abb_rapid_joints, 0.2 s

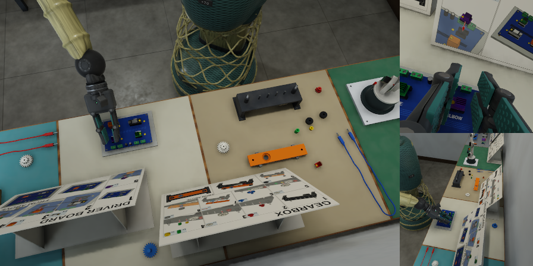R joints 131 35 38 112 47 17 80, 842 -78 64, 66 45 -60, 56 -83 -1, 25. Torso joints 416. Base. Camera 1025 302 924, -33 -12 -94, -37 93 1
MoveAbsJ [130.8,34.6,38.4,111.8,46.9,16.9,80.4], vmax, fine, tool0;
g_MoveTo 25.0;
Set_torso [415.6];
Set_base [0.0,0.0,0.0];

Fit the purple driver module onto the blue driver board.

MoveAbsJ [136.6,32.8,34.4,112.8,50.0,13.9,81.1], vmax, fine, tool0;
Set_torso [417.1];
